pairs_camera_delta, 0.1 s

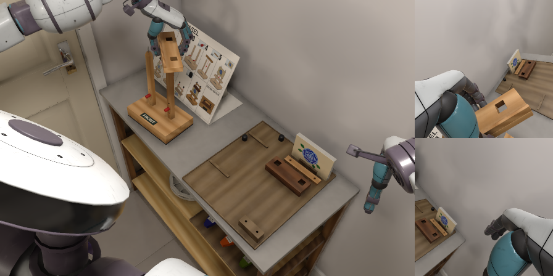R 382 98 845, 0 65 76, 52 -65 55, 119, tips 21 -14 152, 30 130 154, 6 130 155. L -118 -279 1195, -5 68 74, -98 12 -17, 53, tips 22 -20 153, 30 -93 154, 6 -94 154. Base. Camera 1129, 0 -65 -76

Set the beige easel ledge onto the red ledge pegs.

R: position x=+0 y=+1 z=+0 rotation rx=-0.1 ry=+0.0 rz=+0.0 thumb thumb_x=+0 thumb_y=+0 thumb_z=+0 | L: position x=-13 y=-15 z=+15 rotation rx=+0.4 ry=-7.0 rz=-7.2 grip=-14 thumb thumb_x=+2 thumb_y=-29 thumb_z=-6 index index_x=+0 index_y=+19 index_z=-4 middle middle_x=+0 middle_y=+11 middle_z=-3 | base forward=+0 left=+0 turn_left=+0.0
